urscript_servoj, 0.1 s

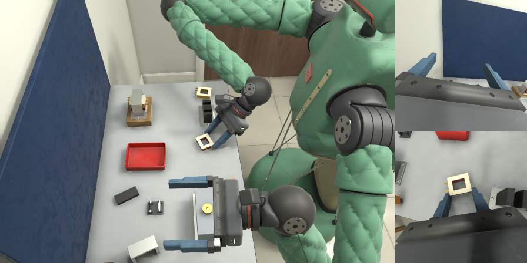R joints 90 14 -91 139 -132 96 98, 472 157 17, 59 29 -76, 43 -90 0, 48. L joints 7 56 40 142 -128 72 22, 558 528 301, 100 1 -7, 1 -100 -9, 110. Torso joints 453. Camera 510 755 852, 1 -60 -80, -100 -2 0
servoj([1.5646, 0.2375, -1.5814, 2.4322, -2.2978, 1.6812, 1.7060]) # right
rq_move(143) # right
servoj([0.1275, 0.9708, 0.6970, 2.4728, -2.2376, 1.2515, 0.3760]) # left
rq_move(0) # left
set_torso([0.453])

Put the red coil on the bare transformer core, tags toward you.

servoj([1.5693, 0.2376, -1.5728, 2.4328, -2.2881, 1.6838, 1.7043]) # right
rq_move(170) # right
